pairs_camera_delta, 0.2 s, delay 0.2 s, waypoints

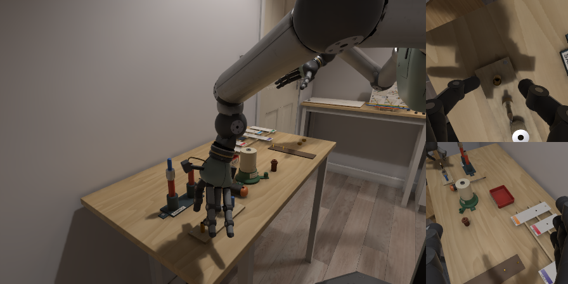R 332 -250 1044, -76 62 -18, -46 -33 82, 126, tips 0 -75 145, 23 74 147, 0 74 147, -23 74 147. L -26 178 609, -29 95 14, -43 -26 87, 44, tips 0 35 145, 23 -100 132, 0 -28 147, -23 -100 132. Base. Camera 1238, -1 -94 -34

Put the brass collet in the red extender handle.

R: position x=+1 y=+0 z=+0 rotation rx=+0.0 ry=+0.0 rz=+0.1 | L: position x=+1 y=+5 z=+1 rotation rx=+0.2 ry=+0.1 rz=+0.0 grip=-18 thumb thumb_x=+0 thumb_y=-11 thumb_z=+0 index index_x=+0 index_y=-2 index_z=-2 middle middle_x=+0 middle_y=+10 middle_z=-1 ring ring_x=+0 ring_y=-2 ring_z=-2 | base forward=+0 left=+0 turn_left=+0.0
